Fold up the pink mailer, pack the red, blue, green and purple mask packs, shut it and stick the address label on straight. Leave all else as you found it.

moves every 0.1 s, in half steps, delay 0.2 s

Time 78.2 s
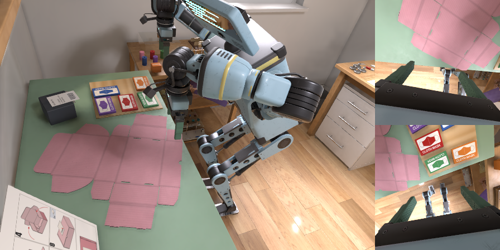C540 R489627511499600500477500597110e491595586 L504635405499600500477500597110e577583378

hold
R500494500e490512493 L500494500
R502480501e475530483 L502478501e506472509
R502462501e472532474 L502462501e508454513
R500452500499500502500e477518470 L500450500499500502500e507446514
R498450499e490490479 L500450500e507448512
R500456500e501470491 L500456500e503452509
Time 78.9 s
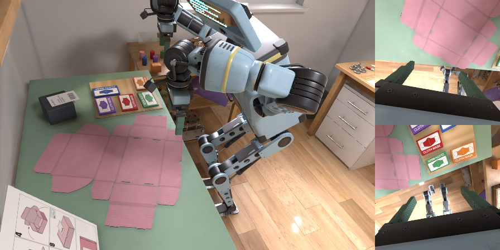C540 R489623511500600499477500597110e487599582 L505630405499600500478500597110e578578380

R500460500e506462499 L500462500e500456507
R498472499501500498500e504466501 L498470499501500498500e499458504
Re502480501 Le498472503
L498500499
R499502502
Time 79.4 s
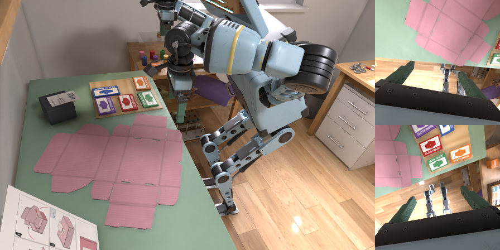C540 R489611511499600499477500597110e486593580 L505619405499600499478500597110e578565382

hold
hold
hold
B499502501
B498507503
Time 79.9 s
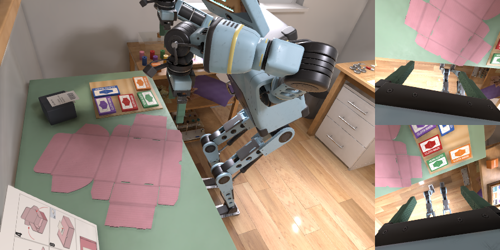C540 R489611511500600499477500597110e486592580 L504619405499600500478500597110e578564382

B497513505
B496519507
B495524509
B494528510
B494531512
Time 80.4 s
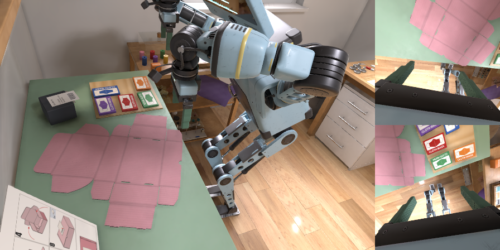C540 R492611504500600499476501597110e488592574 L509619398499600500476500597110e582564378

B493533513
B492535513
L500500500 B492536513
B492536514
B492535514
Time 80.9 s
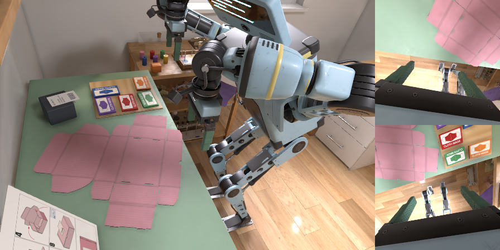C540 R500611482500600499471500596110e492592554 L522619378499600500471500596110e596564361

B492533513
B493530512
B494526510
B495522508
B496518507
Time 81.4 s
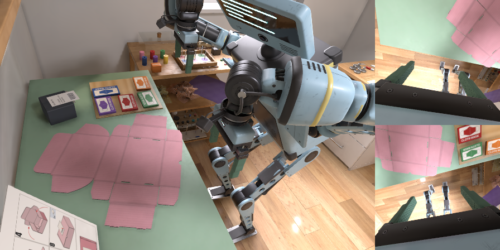C540 R509611463500600500467500594110e499592531 L536619359499600500467500594110e611564345

R499500502 B498513505
B499507503
hold
hold
hold
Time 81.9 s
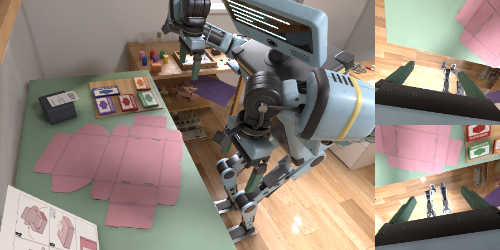C540 R514611452499600500465500594110e502592521 L543619349499600500465500594110e619564337

hold
hold
E493500
E471499
E439498
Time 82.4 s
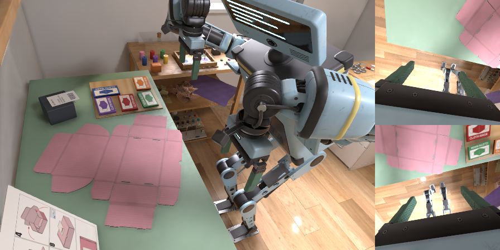C540 R514611453500600499465500594110e502592521 L543619350499600500465500594110e619564337

E409497
E395496
E402496
E430497
hold
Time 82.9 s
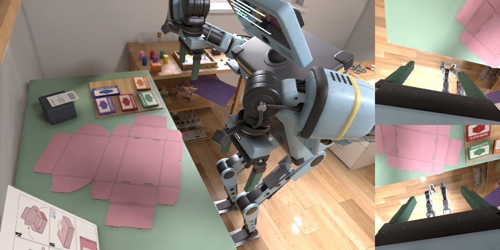C540 R514611453500600499465500594110e502592521 L543619350499600500465500594110e619564337

hold
hold
hold
hold
hold
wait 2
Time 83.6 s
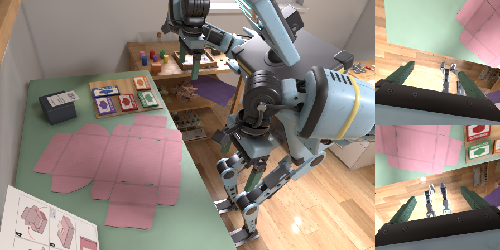C540 R514611453500600499465500594110e502592521 L543619350499600500465500594110e619564337

L500500498
L503500494500498502500
L504502490501498504500
L506502489501496506500
L506502485501496506500
L507504481501496508500
L507506479502494510500
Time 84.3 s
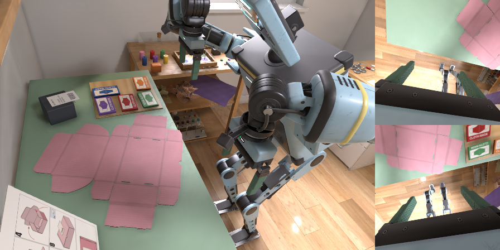C540 R514611453500600499465500594110e502592521 L544619348496600500463498593110e621565336

L510506477502494510500e532516489
L510508475502494512500e534516489
L510510477504492515500e539524486
L510512477504492515500e539532482
L510514477506494515500e539536482
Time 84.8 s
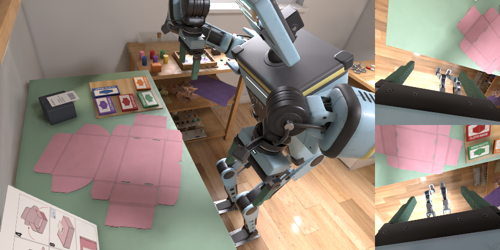C540 R514611453500600499465500594110e502592521 L546621342485599502459492591110e629570332

L507516479505494517500
L504518485507494519500
L502520488507494521500e540556480
L499522492509496522500e537558482
L494522499511498522500e533566481
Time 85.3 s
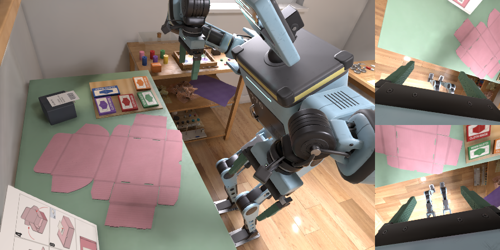C540 R514611453500600499465500594110e502592521 L548625337469595506455480587110e640581327

L489522506510500524500e527570482
L483522516512500526500e521572485
L478520527512502528500e514578486
L472516536514506528500e502584486
L467510545513508530500e494590487
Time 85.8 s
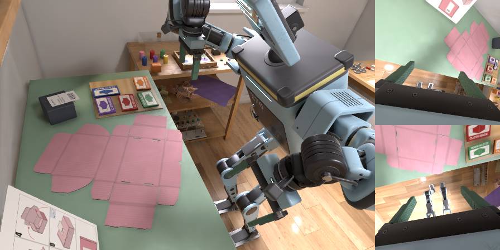C540 R514611453500600499465500594110e502592521 L545631338449584515461462584110e648598322

L461502557513510532500e486590488
L453492568513514536500e475590492
L446480574512516542500e462590496
L435464577508516550500e452588498
L424444573501518561500e437582502
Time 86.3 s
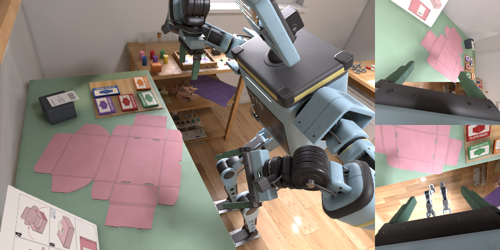C540 R514611453500600499465500594110e502592521 L534632353428562530485443581110e645622319

L419426562490516573500e434568506
L424418545482512578500e438552508
L435418528475506579500e446540510
L447420518469502578500e452528509
L461428516464498577500e460522508
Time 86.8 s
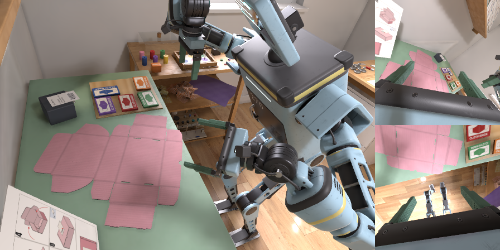C540 R514611453500600500465500594110e502592521 L516617369410519540527451583110e629642320

L473436520458496576500e460518508
L485444528456496576500e460516510
L496452538454496576500
L508464552452496575500
L520476566450500575500e460508510
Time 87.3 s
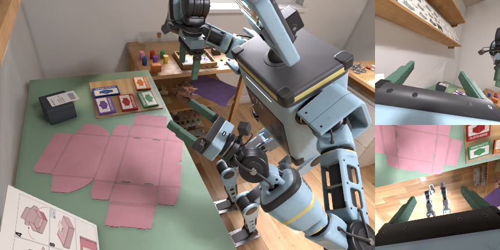C540 R514611453500600499465500594110e502592521 L507596377418465545541517589110e617647322

L530488578448504575500
L539502589446506574500
L546516594446510573500
L552530597447514569500
L552544595447516567500
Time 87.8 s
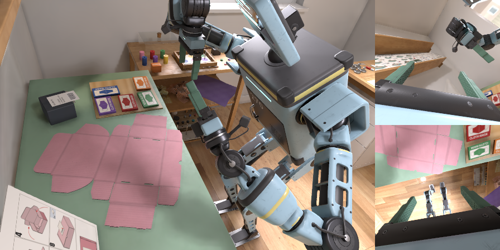C540 R514611453500600499465500594110e502592521 L514593398454446570508576565110e605648325

L551556589447520565500
L548564578446522560500
L544572570446522558500
L538580557445522554500
L530584543446524550500e461456506
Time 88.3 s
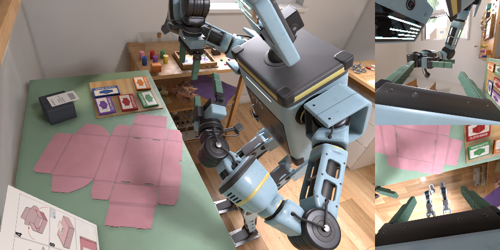C540 R514611453500600499465500594110e502592521 L528607422496472596463590524110e593644328

L522586528446524548500e463452506
L514586514445524544500e467454507
L506584501445522540500e468454509
L500580488447522538500e472456510
L494576477448522534500e474456510
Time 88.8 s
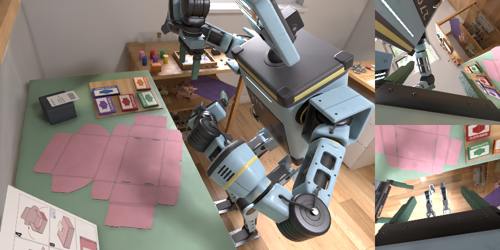C540 R514611453500600500465500594110e502592521 L534630430519526595428569495110e583634330

L487568468448520532500e476454510
L480560458449518530500
L479552454451516527500
L476544450454516523500
L474534445454514521500
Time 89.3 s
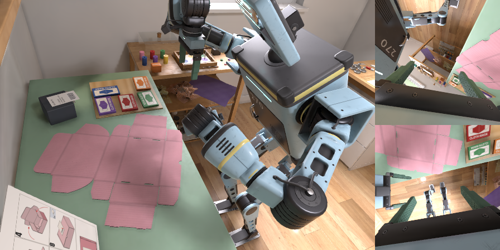C540 R514611453500600499465500594110e502592521 L531649422519572567409538485110e577623332

L474526445457512517500e486460512
L474518447461510516500e493462507
L474512449465510515500e490466511
L477506452468508513500
L479502454470506511500
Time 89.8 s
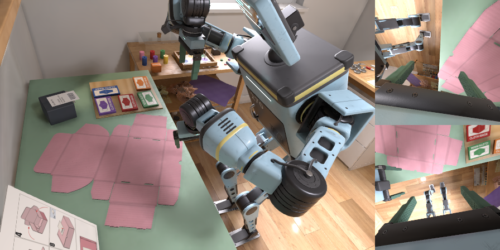C540 R514611453500600499465500594110e502592521 L524656407510594532402516486110e573613335

L482500459472506510500
L483498465476504508500
L486496472481504507500
L489496478485502506500
L493496483489502504500
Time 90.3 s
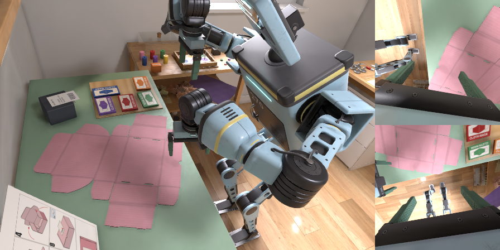C540 R514611453500600499465500594110e502592521 L519657397503600509401504489110e572607337

L494498489494502501500
L497500493
L500500498498500500500
hold
hold
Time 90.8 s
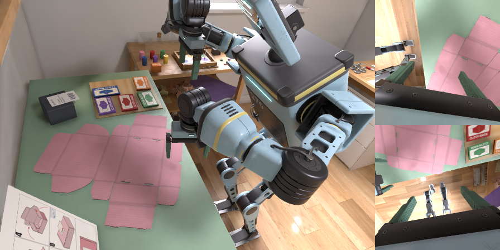C540 R514611453500600499465500594110e502592521 L517656393500600500400500491110e571605338

hold
R490512496498512498460e502496510 L488502500502500500460
R479528491497528495460e505490519 L473506502506502501460
R462550484493550491460e508484528 L451512504510504502460
R447568477492568489460e505492531 L433514504514504502460
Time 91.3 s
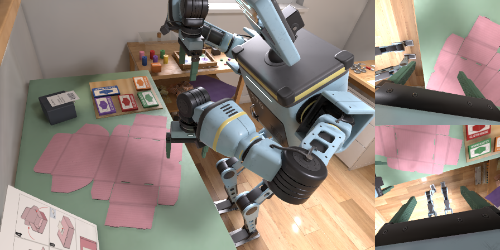C540 R512613452501600499471501596101e502591522 L515656393500600501400500491097e571605338

R439578474490578486460e498512524 L424518504516504501460
R438580472490580486460 L424518504514506500460
R435580474490580486469 L424518504514506502473
R435580474490580486500 L424516506516506502500
R436580472490580486500 L424516506516506502500
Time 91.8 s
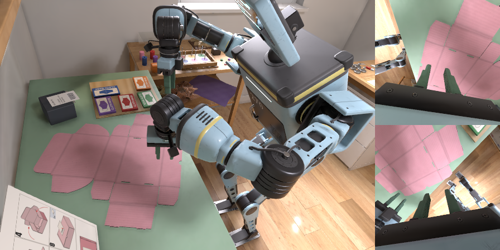C540 R498632446508599488535508593029e502593528 L497660394500599513400501496025e563610345

R436580472490580488500 L424516504516506502500
R437578474490578488500 L427518503514504502500
R439574476490574488500 L431520503514504502500
R449564480491562491500 L445522503510504502500
R462552484493548493500 L461524504508502501500
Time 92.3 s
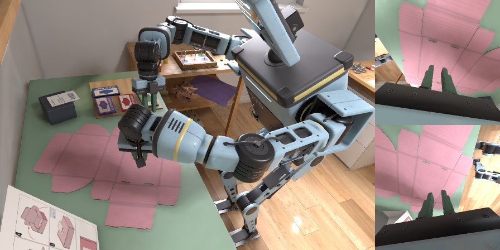C540 R480653439506596473589506545020e499605528 L477665395501596528400500501020e553616359

R470546487495540495500 L469524503506502501500
R472548487495536495500 L471526502504502501500
R473562490497530495500 L480538501
R481580493499522496500 L492554501502500502500
R491572494498512498500 L498550500e495526521
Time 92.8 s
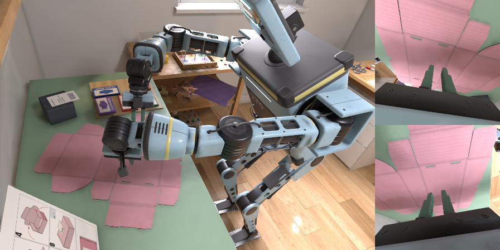C540 R470667435500594467600501504020e498613526 L467671396501594534400500503020e544619379

R497546495 L500532498e495516517
R500520500 L502514502e497508508
R500508502 L500504500
hold
hold
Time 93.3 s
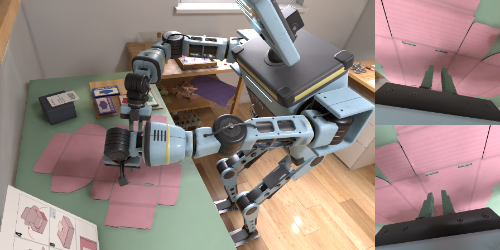C540 R468680434499594466600500497020e498620524 L467680396501594535400500503020e543624386

hold
hold
hold
R500500502
hold
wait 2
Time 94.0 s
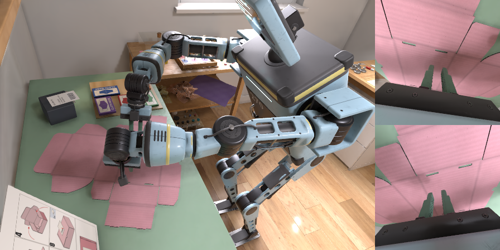C540 R468680435499594466600500497020e498620525 L467680396501594535400499503020e543624386

R500504500 L500504498500494500500
R498510500 L506508499500488500500
R496514499 L514510498500486500500
R496512499 L516510499500486498500
R498512502 L514508500500486500500
R498514502 L514508500500486500500
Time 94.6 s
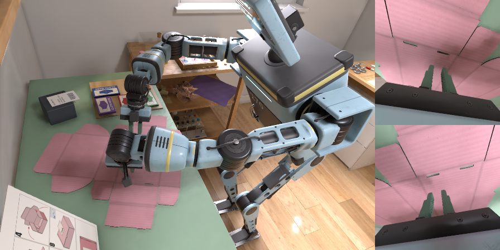C540 R468682435499594466600500497020e498621524 L468682395498594534400499496020e547629374

R496516501 L514514498500486500500
R494522501 L516524501502484500500
R494526501 L514530502502486498500
R498522500 L506524499500492498500
R502516500 L504514499500496500500
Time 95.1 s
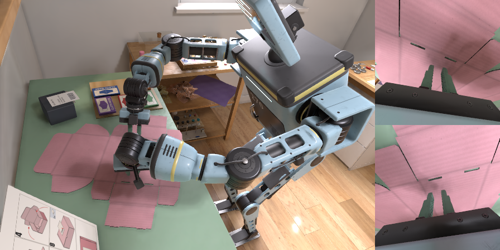C540 R467686435499594466600500497020e498624524 L472686395493594534402499483020e552635363

R506508499500496500500 L514506500500496502500
R514508498500490500500 L530504503500492500500
R525508496500484500500 L550504504500488498500
R531508493500480498500 L564504506500484498500
R534508491500480498500 L568504507500482498500
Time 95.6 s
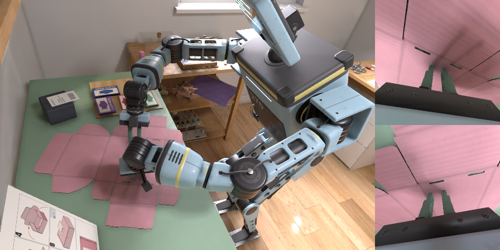C540 R467689435499594466600500499020e498625524 L475689396491594533403499477020e556638358

R534508489500480498500 L567504509500482498500
R534508489500480498500 L567502511500484498500
R534508489500482498500 L567502513500484498500
R534508489500482498500 L565504514500482500500
R532508489500482498500 L565502514500482498500
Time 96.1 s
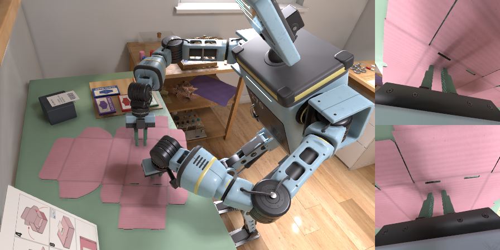C540 R475689433505594466598501517020e498626524 L494689398486594531408499461020e569641343

R532508487500482498500 L565502514500484498500
R528508486500486498500 L556502515500486498500
R522508491500490498500 L541502510500488498500
R515508494500494498500 L523502506
L510502504500498500500
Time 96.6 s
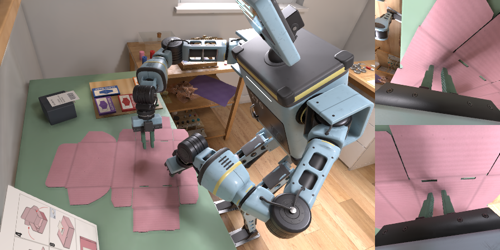C540 R482689430510594467595501532020e498626522 L511689402481594529416499446020e580643335

R505508497500498498500
L500502500
R502508498
L492496497
L475482490500506498500
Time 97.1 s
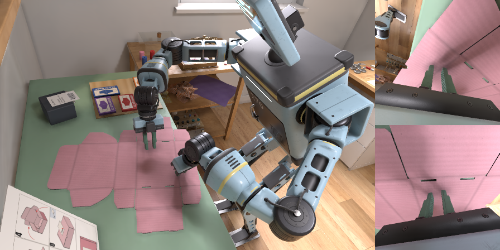C540 R484689430511594468594501534020e498626521 L514689402480594528417499444020e581644334

L450474480502514500500
L424482470502524500500
L409496463500530500500
L401500462500532502500
L410506466500530502500
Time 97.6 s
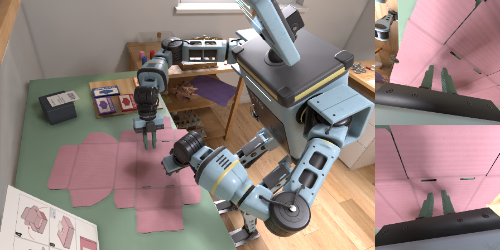C540 R484689430511594468594501534020e498626521 L505686398484594530412500452020e576641337

L435514476500522502500
L462522486500512502500
L483520493
L498516500
R502508502 L512508504500494500500
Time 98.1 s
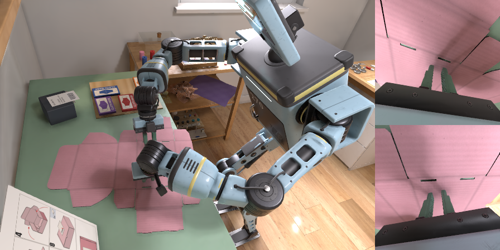C540 R484689430511594468594501534020e498626521 L486688391491594533404500473020e563639348

R501508506 L525508510500490500500
R500508512 L542508519498484500500
R499508516 L553508525498480498500
R499508520 L554508527500478498500
R497508520 L549508524502480498500
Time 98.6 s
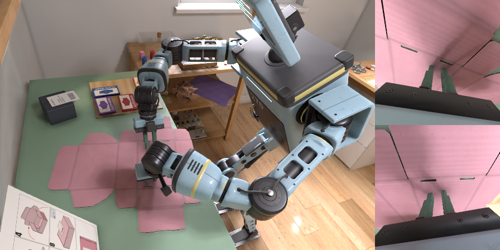C540 R484689430511594468594501535020e498626522 L488689392488594533405499469020e567641345

R498508516 L538508518500486498500
L525508510501492496500
R497508508 L511508506501496496500
L506508503
hold
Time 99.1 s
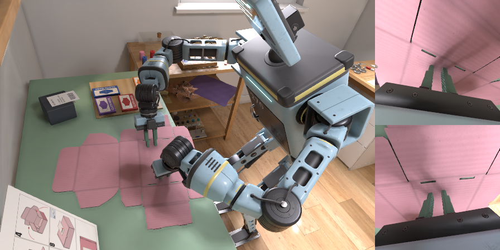C540 R484689433512594467594501535020e499626525 L499689397483594530412499453019e574643339

hold
R497490506 L502502502
R501472506504502501536e499476506 L502496502
R526448504504506511500e498454512 L502482502
R556438507509510520500 L500468500
R583454511514514528500 L491468503500506500500
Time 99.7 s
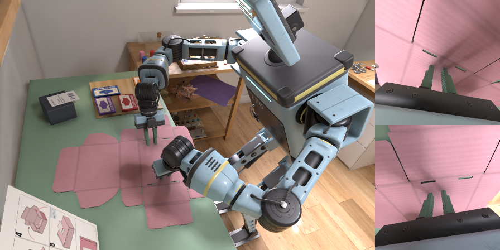C540 R485687434512594468594500534024e498624526 L500689398484594530412500453020e574643339

R597474513517516533500 L482476509500512500500
R603488514519516533500 L473486514500516500500
R601492512519516535500 L469494515500518502500
R596508505516516541500 L469500515500520502500
R588526496509514548500 L471504516500520500500
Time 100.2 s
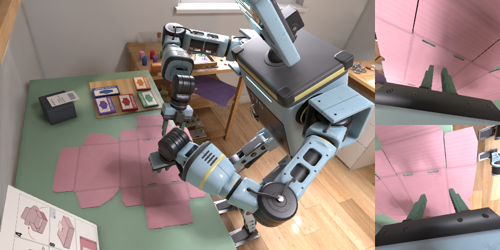C540 R507676437483597480595521524056e498610523 L497683399486594531408500460020e570639342

R563548484500510549500e529512355 L472504514500518500500
R538562476495504544500 L476504512500516500500
R520554477495502532500 L482502509500512500500
R512536486495500517500 L489504506500508500500
R505514493497500508500 L493500503
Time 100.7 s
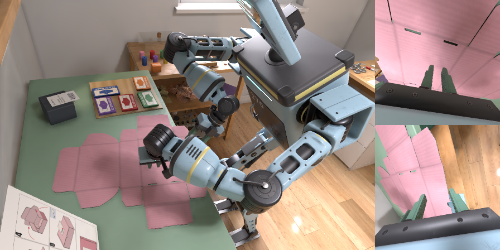C540 R526685435444582489580557517056e504611489 L489683403492594533403500476020e562638350

R502506498500500502500
hold
hold
L500524500
L500542500
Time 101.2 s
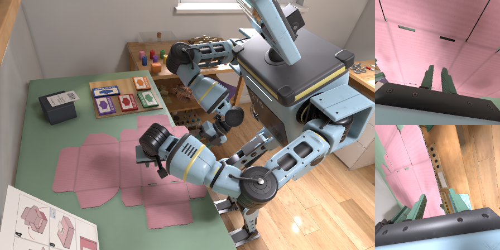C540 R528690433437577487575564515056e506615482 L487683404493594534402500480020e561638352

L500540500
R498500500 L500524500
R490502496
R479506493 L500514500
R473504492
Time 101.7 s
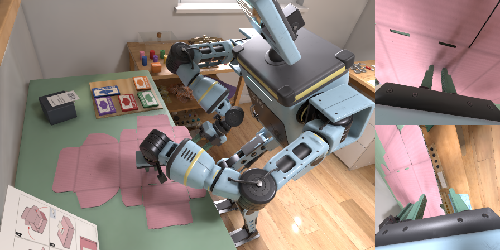C540 R528690433437577487575564515056e506615482 L487689404493594534402499480020e561641352

R473498492
R479486495
R486474496
R488464498
R483456495
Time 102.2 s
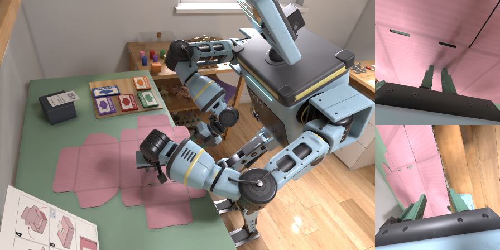C540 R522689431437577487575564515056e505613485 L487689404493594534402500480020e561641352

R473454494
R465452490
R457458487e496464524 L504516503e502506500
R453466489 Le503504496
R451476488
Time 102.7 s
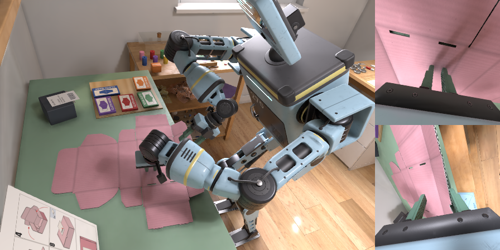C540 R519680431438577487576563516057e504606490 L487689404492594534402499480019e561641353

R449486490
R447496490
R449506490
R453516491
R457520491
